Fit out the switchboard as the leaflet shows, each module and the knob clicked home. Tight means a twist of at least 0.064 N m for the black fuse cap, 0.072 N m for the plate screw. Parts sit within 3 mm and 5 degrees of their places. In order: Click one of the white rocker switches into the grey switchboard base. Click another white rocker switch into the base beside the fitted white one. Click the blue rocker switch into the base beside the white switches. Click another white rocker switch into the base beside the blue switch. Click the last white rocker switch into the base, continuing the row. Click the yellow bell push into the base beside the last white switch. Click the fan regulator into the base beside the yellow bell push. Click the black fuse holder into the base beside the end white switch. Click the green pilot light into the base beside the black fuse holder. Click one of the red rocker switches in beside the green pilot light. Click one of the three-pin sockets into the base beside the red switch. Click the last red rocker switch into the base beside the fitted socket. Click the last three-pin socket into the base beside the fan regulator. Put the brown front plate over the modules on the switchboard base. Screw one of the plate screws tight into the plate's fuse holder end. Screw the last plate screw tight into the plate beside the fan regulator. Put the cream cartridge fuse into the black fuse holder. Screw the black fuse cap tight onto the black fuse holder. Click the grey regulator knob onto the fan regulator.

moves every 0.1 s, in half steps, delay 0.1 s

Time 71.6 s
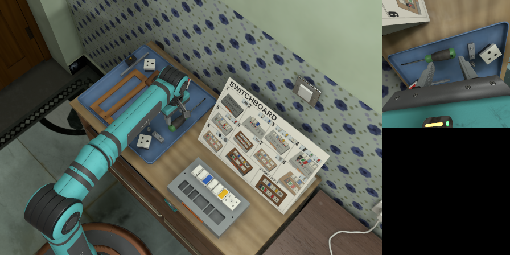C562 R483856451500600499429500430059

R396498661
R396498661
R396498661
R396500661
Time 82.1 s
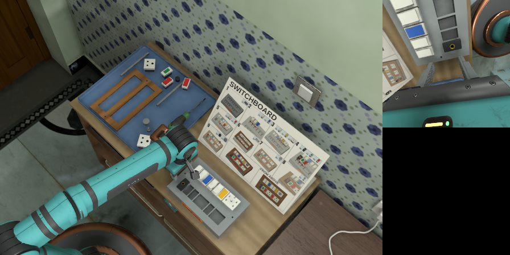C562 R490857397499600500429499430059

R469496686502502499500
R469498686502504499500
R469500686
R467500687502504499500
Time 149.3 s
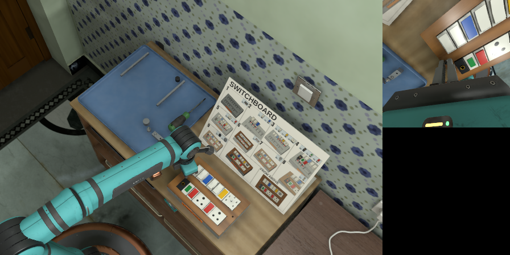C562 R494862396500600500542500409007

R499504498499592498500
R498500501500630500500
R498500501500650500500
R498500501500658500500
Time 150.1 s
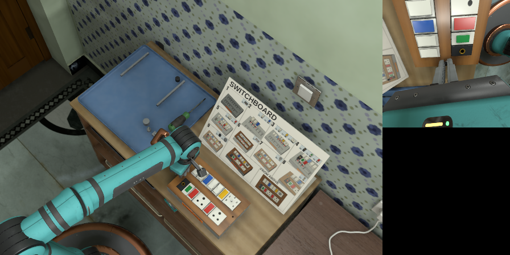C562 R494863396500600499434499425007

R499500498502662499500
R499500498502662499500
R499500498500662500500
R499500498500662500500
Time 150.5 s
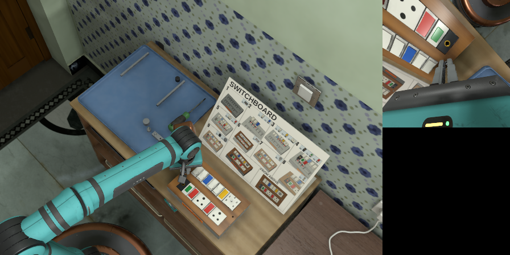C562 R494863396500600500400500498007

R499500498499662498500
R499500498499662498500
R497500499499662498500
R497500499500662500500
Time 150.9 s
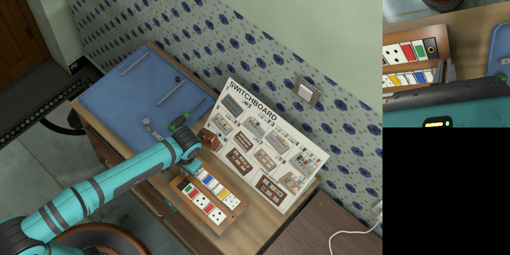C562 R494863396500600500431500572007

R497500499500662500500
R497500499500662500500
R497500499500662500500
R497500499500662500500
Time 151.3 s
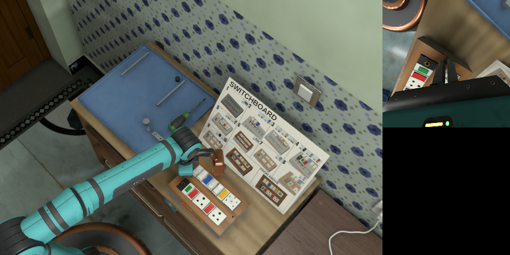C562 R494863396500600500507500600007

R497500499500664500500
R497500499500664500500
R497500499501664502500
R497500499501662502500
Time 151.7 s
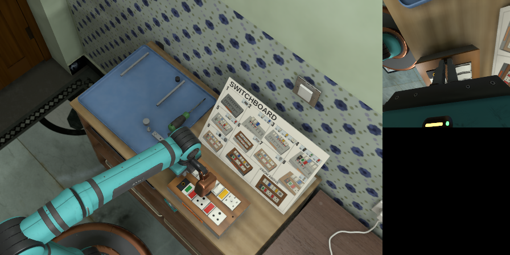C562 R494863396500600500579499561007

R497500499501662502500
R497500499501662502500
R497500499500654500500
R497500499500616500500
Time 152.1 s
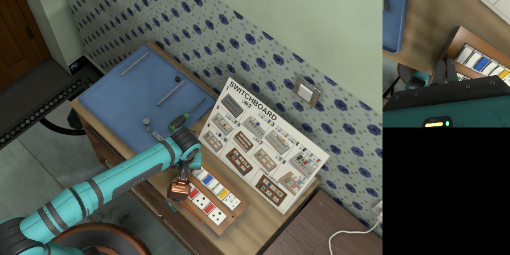C562 R494863396501600500599500483007

hold
R497500499501532502500
hold
hold
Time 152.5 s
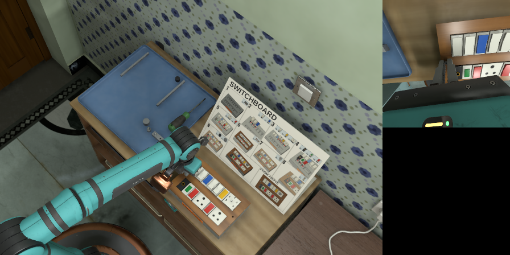C562 R494863396501600500579499438007

hold
R498500501500456500510
R498500501500410500505
R498500501500368500500
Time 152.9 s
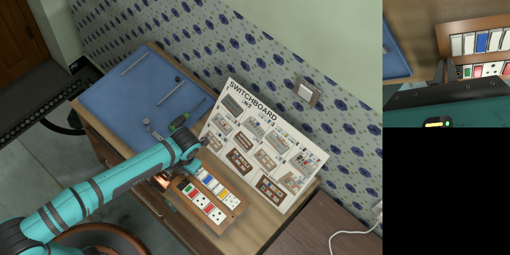C562 R494863396500600500578500437007

R500498500500350500500
R499496498500344500500
R499496498500344500500
R499498498500344500500
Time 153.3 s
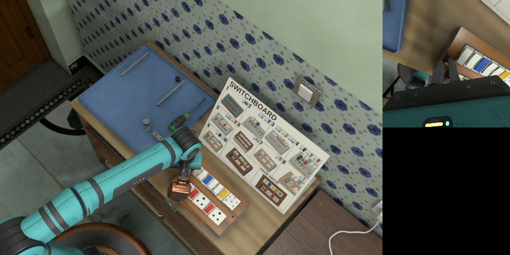C562 R494863396500600500600500504012

R497498499499344498500
R497498499499342498500
R497498499501342497500
R499498498502342499500
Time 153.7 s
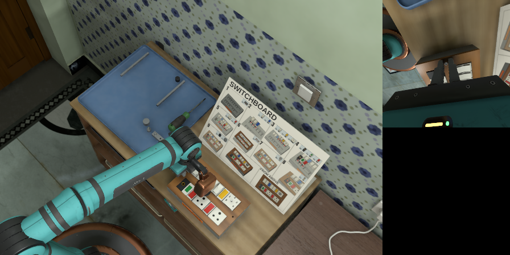C562 R494863396500600500566500575012

R499498498500342500500
R499498498500344500500
R497498499500344500500
R497498499500344500500
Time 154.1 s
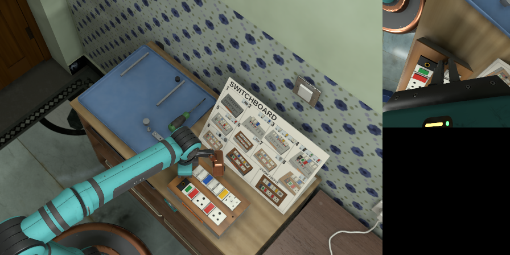C562 R494863396500600500491500600012

R497498499500342500500
R499498498500342500500
R499498498500342500500
R499498498500344500500
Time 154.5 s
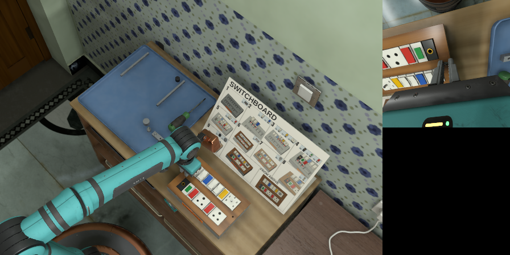C562 R494863396500600500421500562012

R499498498501344502500
R499496498501344502500
R499498498501342502500
R499498498500342500500
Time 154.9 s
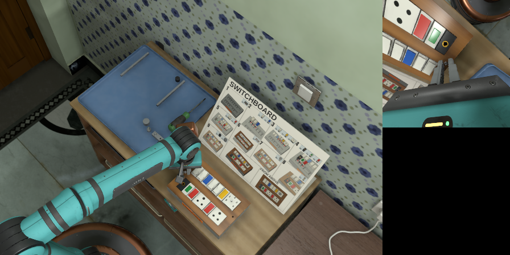C562 R494863396500600500401500486012

R497498499500342500500
R498498501500342500500
R498498501500342500500
R500498500500344500500
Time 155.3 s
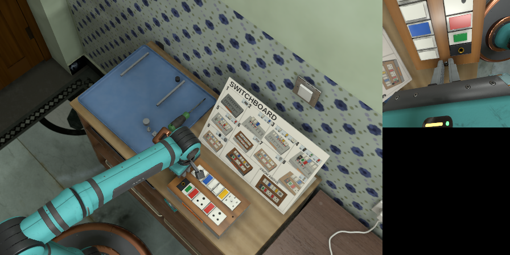C562 R494863396500600500435500424012

R499498498500344500500
R499498498500364500500
R499498498500406500500
R497498499500470500488
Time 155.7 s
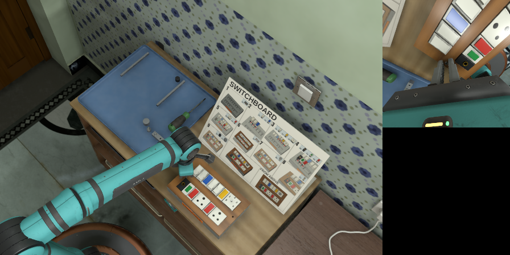C562 R494863396500600500519500402012

R497498499500542500500
R497498499500600500500
R497498499500634500500
R497498499500650500500
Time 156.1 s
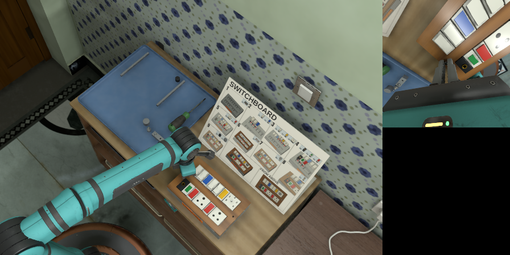C562 R494863396500600500519500402008

R497498499500656500500
R497498499501656502500
R497498499501658502500
R497498499501656502500
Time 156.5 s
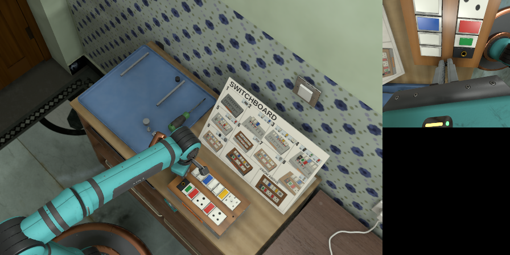C562 R494863396500600500444500417008

R497498499500658500500
R497498499500658500500
R497498499500658500500
R497498499500656500500
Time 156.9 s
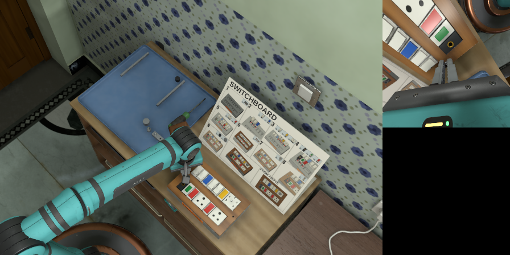C562 R494863396500600500401500484008

R497498499500656500500
R497498499499656498500
R497498499499658498500
R497498499499658498500
